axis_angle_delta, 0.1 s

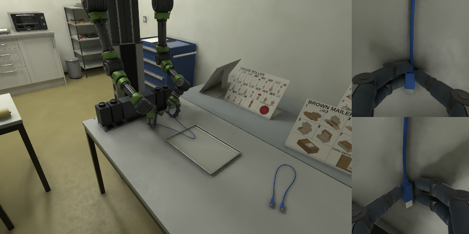R 436 -37 742, -19 23 -96, 61 -74 -29, 17, tips 0 -18 145, 12 15 146, -12 16 146. L 403 130 735, 0 0 -100, -10 -100 0, 7, tips 0 13 144, 12 -9 145, -12 -13 145. Base. Camera 1483 -526 1479, -73 46 -51, 52 85 3

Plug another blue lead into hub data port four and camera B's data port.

right position: -0.4 0.4 -0.4; rotation: -0.91 -0.35 -0.21 0.2; gripper: 1.7; thumb: 0.0 0.0 0.0; index: 0.0 0.0 0.0; middle: 0.0 0.0 0.0
left position: -0.1 0.0 -0.2; rotation: -0.31 0.94 -0.12 0.2; gripper: 0.0; thumb: 0.0 -1.4 -0.6; index: 0.0 1.1 -0.5; middle: 0.0 1.1 -0.4
base: 0.0 0.0 0.0
